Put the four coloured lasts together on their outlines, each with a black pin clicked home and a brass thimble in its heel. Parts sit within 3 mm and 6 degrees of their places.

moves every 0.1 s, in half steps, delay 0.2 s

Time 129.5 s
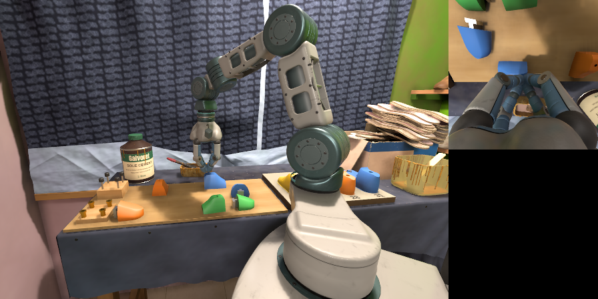C515 R487561419500600500420500560020t500479659i519500658m500517658r480500658e539468376

R577496482498512500500t500482497r477500498
R576502480498512498500i511500499
R571506483500512498500i504500499r496500499
R559514486500510498500
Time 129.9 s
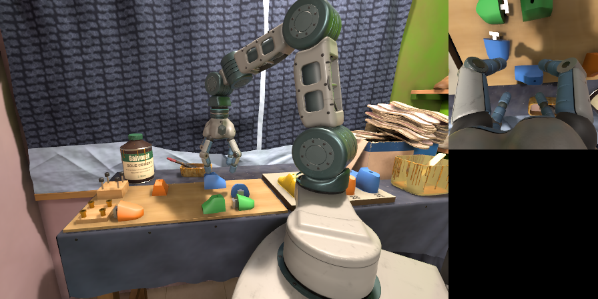C515 R502559415499600500425500566098t500442658i558500658m500558658r442500658e551466369

R547522489500508500500
R531520493
R517512494500504500500
R508506497
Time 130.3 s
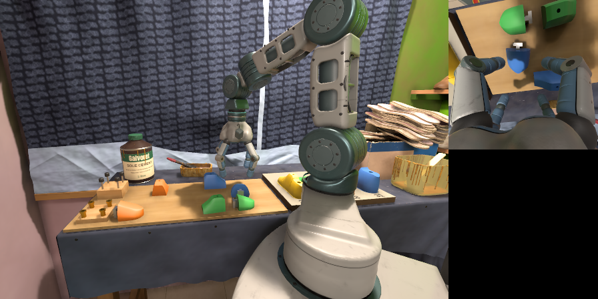C515 R512562413500600500429500570099t500441657i559500657m500559658r441500657e557466365

hold
hold
hold
R500504500498500498500
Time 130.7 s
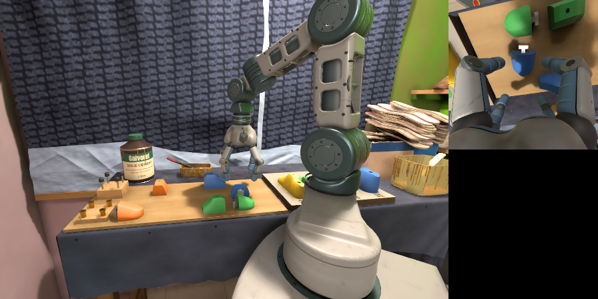C515 R513564412500600500430500571099t500441657i559500657m500559658r441500657e557466365

R500508500
R498512500
R500514500
R500524500
R500534502
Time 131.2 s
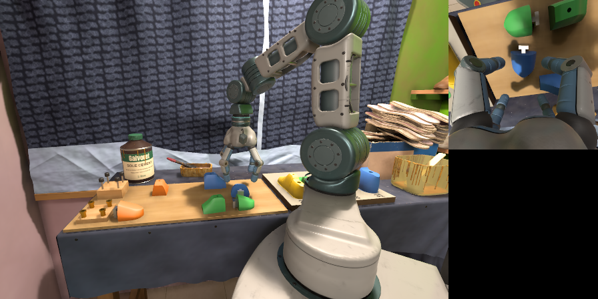C515 R513565412500600499430501571099t500441657i559500657m500559658r441500657e556466366

R500536500
R500534500
R500526500
R500520500i499500500r501500500
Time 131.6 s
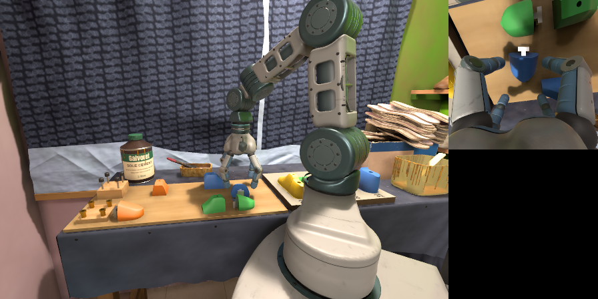C515 R513573412500600499430501571099t500441657i559500657m500559658r441500657e553466369

R500514500t500506500i491500500m500492500r509500500
R500508498t500513499i480500498m500480498r520500498
R500504500t500521497i469500494m500469494r531500494
Rt500497500i504500500m500504500r495500500
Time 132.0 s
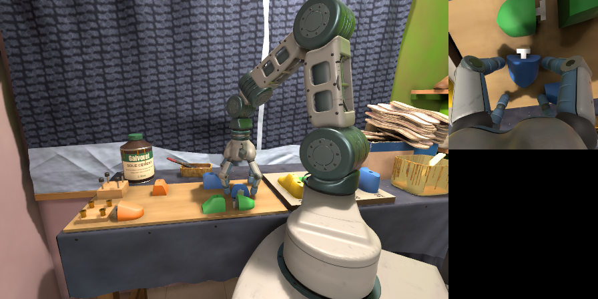C515 R513576412500600499430501571093t500444657i555500657m500556658r445500657e552467371

Ri508500500
Rt500499501i501500501m500505503r495500503
Rt500510499i486500498m500484498r516500498
Rt500519497i472500495m500470493r530500493
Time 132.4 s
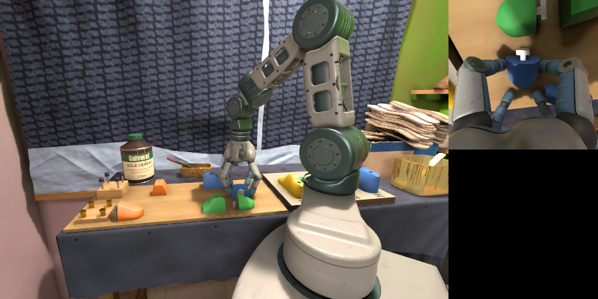C515 R513576412500600499430501571088t500445657i555500657m500551658r449500657e552467371

Rt500523495i466500490m500466488r534500488
Rt500521495m500477491r523500491
Rm500488495r511500495
Rt500518496i471500492m500499500r502500500
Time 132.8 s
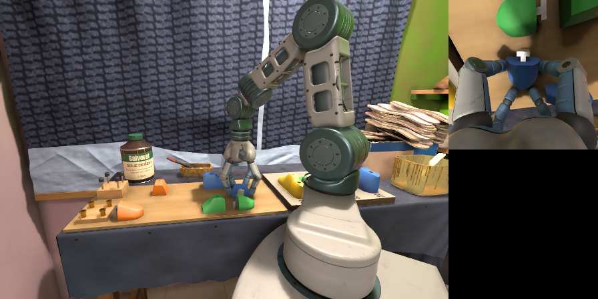C515 R513576412500600499430501571051t500449657i550500657m500519650r479500650e552467371

Rt500516497i474500493m500501501r500500501
Rt500514497i476500494m500503501r498500501
Rt500513498i478499495m501504502r498500502
R500494500t500512498i480499496m501504502r496499502
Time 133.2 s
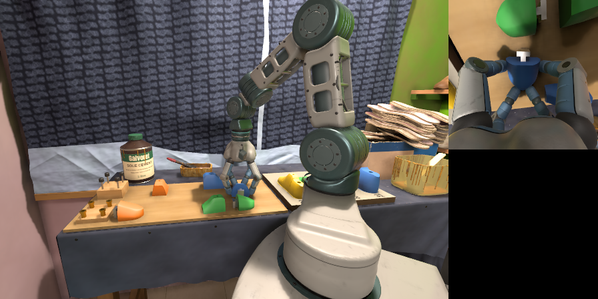C515 R513576412500600499430501571053t500449657i550500657m500521651r478500651e552467371

R500484500i480499495r497499501
R506464501i480499496r499500500
R517442504t500512498i480499496
R533428513500498500500t500513498i479499495m500499499r502500499
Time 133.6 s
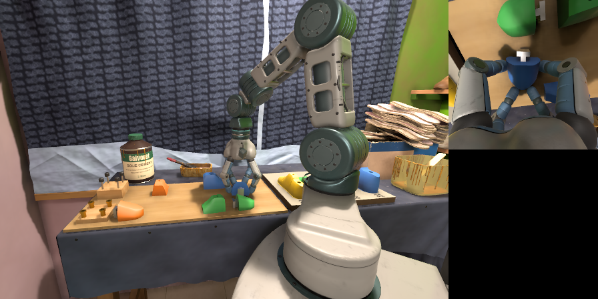C515 R514573413500600499430501571057t500449657i550500657m500524653r475500653e553466369

R552426521500496500500
R573438525i478499495m500498499r502500499
R588452529500496498500t500515497i477499494m500494498r506500498e542500479
R596470534500494498500t500511498i486499497m500499501r501500501
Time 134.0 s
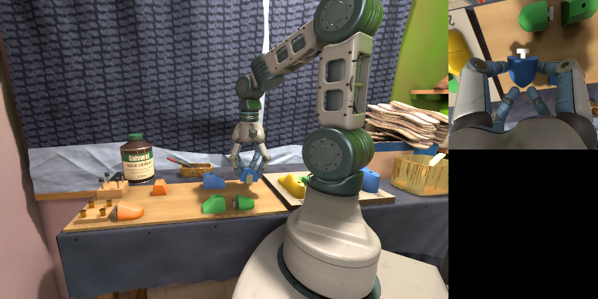C515 R524558416500600500428500570051t500453657i544500657m500523652r476500652e562465362

R600486536500494500500t500508499i490499498m500504502r496500502
R600494536500494500500t500506500i493499499m500508504r492500504
R600498536t500504500i494499499m500509503r491500503
R600500536500496498500t500503500i495499500m500507503r493500503
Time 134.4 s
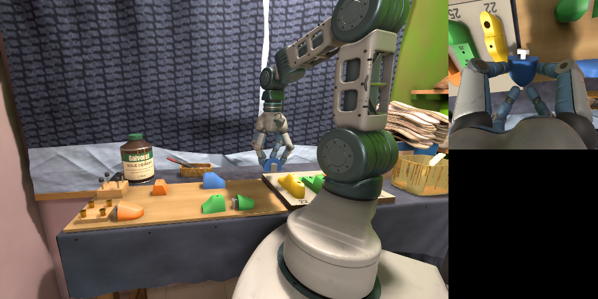C515 R545554424500600499425500567052t500453657i544500657m500525653r475500653e569466360

R600500536500494498500i496499499m500506502r494500502
R602500535500494500500t500502499i497499499
R602500535502496500500i497499499m500503501r497500501
R600500536502496498500t500502500i497499500m500503501r497500501
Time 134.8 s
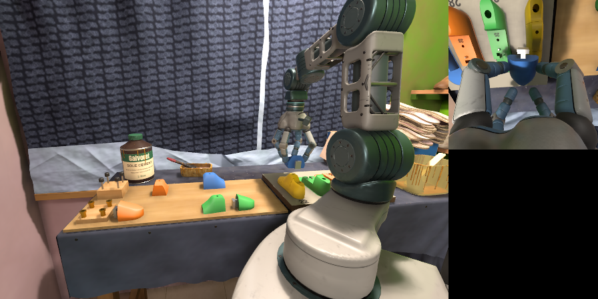C515 R569554432500600499423501563061t500453657i546500657m500532656r467500656e573466363

R598500536502494498500i497499500
R600502536500494498500t500502500
R600504536500494500500m500508500r492500500
R596514536t500502500i501500500m500510500r491500500
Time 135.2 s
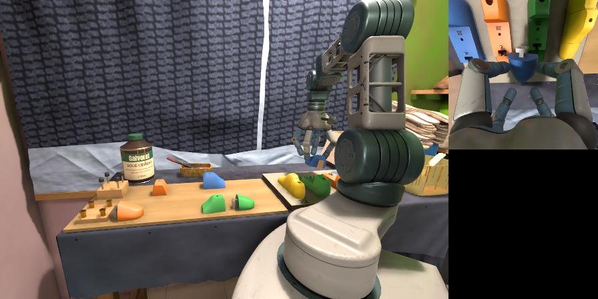C515 R588554438500600499420501560061t500454658i544500658m500534657r465500657e579469370

R588526531502496498500i501500500
R554522518t500501500
R519508506
hold
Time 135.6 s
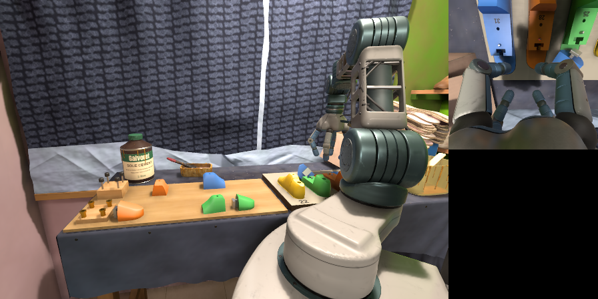C515 R605558445500600499418501558069t500456657i544500658m500544657r457500657e585473378

R500500500500500500500
hold
hold
R494500499500496500500t500497500i503500500m500502500r497500500
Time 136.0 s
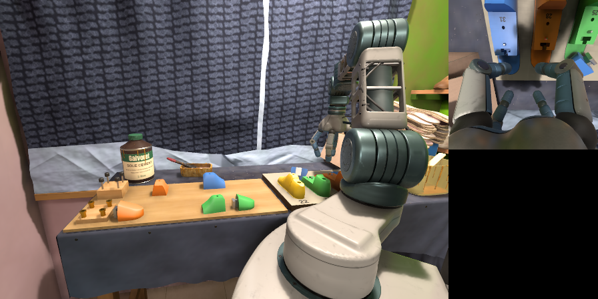C515 R606558445500600499418501558070t500456657i544500658m500544657r456500657e586473378

R488500497498490502500t500493500i507500500m500507500r493500500
R477502496494482503500r493500500
R469502495492474505500
R463504494492468505500
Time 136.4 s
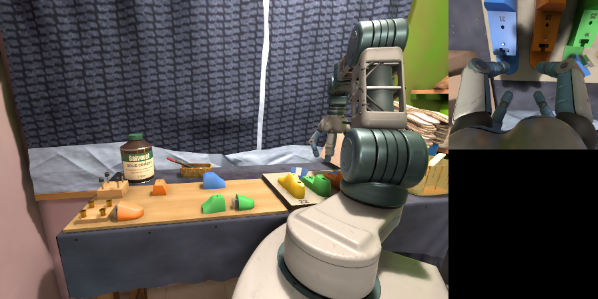C515 R602558444499600497413501550081t500450657i550500658m500550657r451500657e585473379

R461504494493466507500
R459504494493466507500
R461504494493468509500
R461504492493468509500
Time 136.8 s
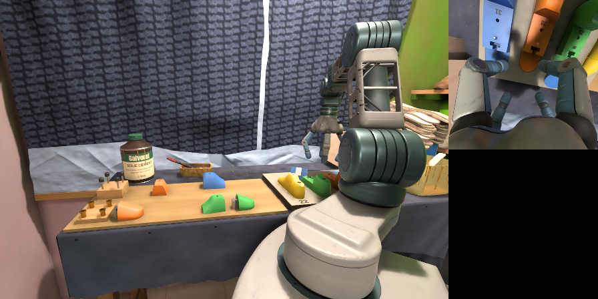C515 R594559443496600491404499527083t500449657i551500658m500551657r449500657e583474380

R463504492493468509500
R461504494493466509500
R461504494493466511500
R461504494495468511500
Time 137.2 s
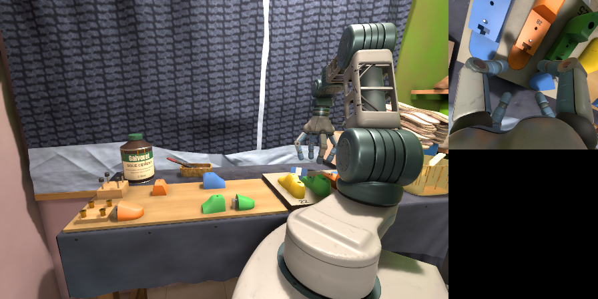C515 R586560441493599484400493503083t500449657i551500658m500551657r449500657e582474382

R463504492495468511500
R463504494495470511500
R465504496495472511500
R474502497497478508500
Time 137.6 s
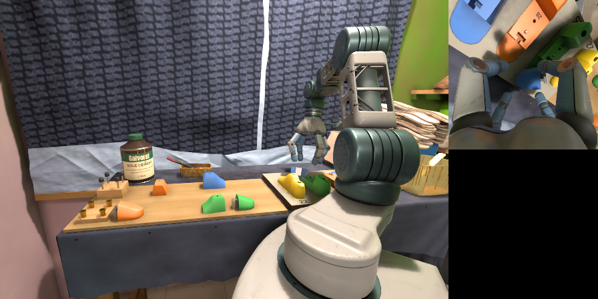C515 R579561439490597479402487484083t500449657i551500658m500551657r449500657e580475385

R485502495499486506500
R494500497498494504500
hold
hold
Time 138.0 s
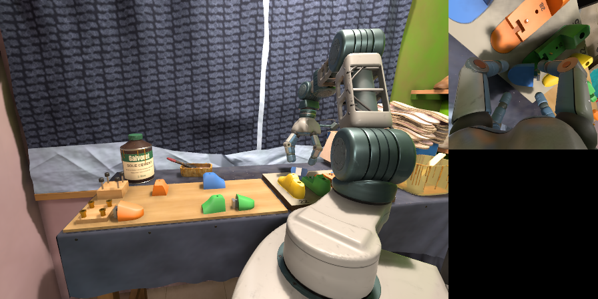C515 R575561439488596476406481473083t500449657i551500658m500551657r449500657e579476387

hold
R498510500498500500500
R496518500496500500500
R496522498
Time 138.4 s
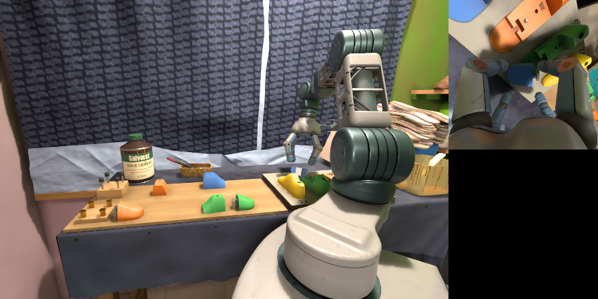C515 R575562439488596476406481473083t500449657i551500658m500551657r449500657e579476387

R497522494
R499522492
R497522494
R497522494
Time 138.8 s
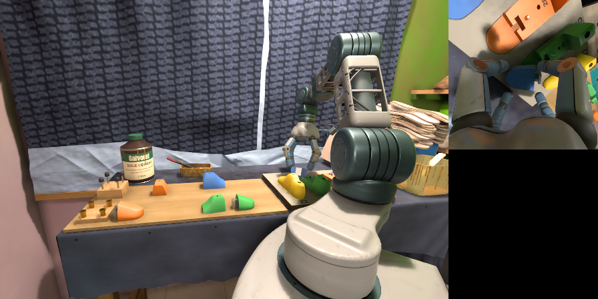C515 R574566438488596474406481473083t500449657i551500658m500551657r449500657e579477388

R497520494
R498514496
hold
hold
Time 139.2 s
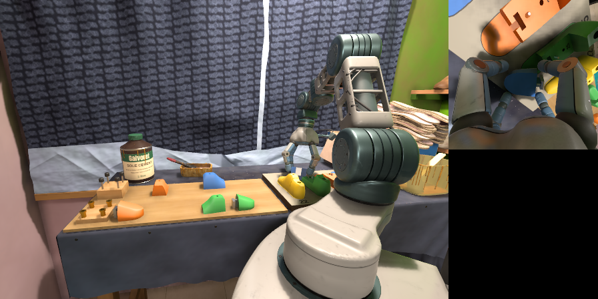C515 R574571437488596474406481473083t500449657i551500658m500551657r450500657e579478389

Rt500505500i495500500m500496500r504500500
hold
Rt500505500i495500500m500495500r504500500
Rt500505500i495500500m500496500r504500500
Rt500505500i495500500m500496500r504500500
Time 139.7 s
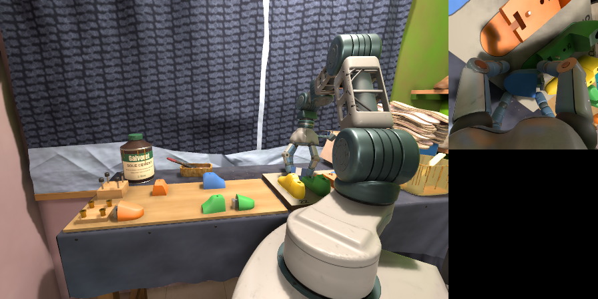C515 R573571437488596474406481473075t500454657i547500658m500548657r453500657e579478389

Rt500505500i495500500m500496500r504500500
Rt500505500i495500500m500496500r504500500
Rt500501500i498500500m500499500r501500500
Rt500505498i490500497m500491498r509500498
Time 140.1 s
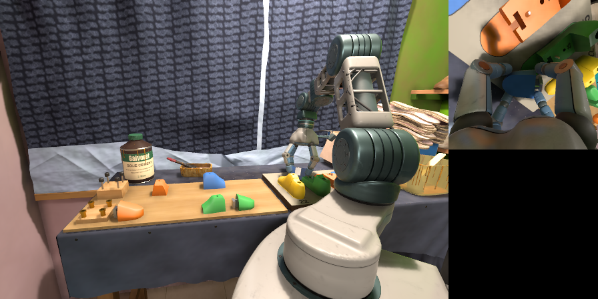C515 R573571437488596474406481473067t500459658i543500658m500545657r455500657e579478389

Rt500511496i482500494m500482495r518500495
Rt500514495i477500492m500478493r523500493
Rr523500493
Rm500482495
Rr524500493
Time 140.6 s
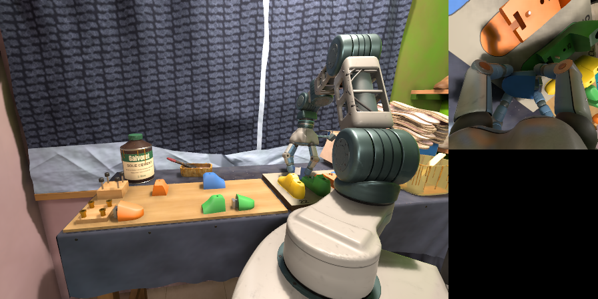C515 R573571437488596474406481473061t500461656i540500657m500540657r456500657e579478389

hold
Rt500512497
R500494498
R498482498
R489464495
R475446491500498500500
R456440483500496500500
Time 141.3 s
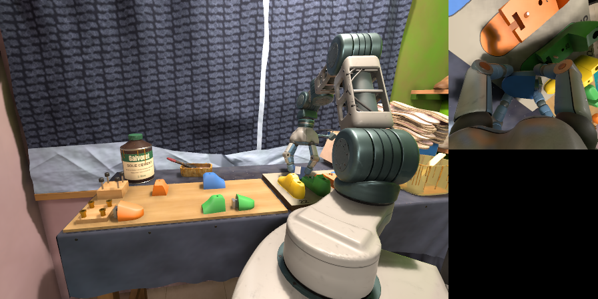C515 R573567436488596475406481473061t500461656i540500657m500540657r456500657e579476387

R435446473500494500500i480499494m499483495
R418462464498492500500i480499494m499483495r524499493e471482473
R405480460498490500500i480499494m499483495r524499493
R399492458500490500500i480499494m498483495r524499493
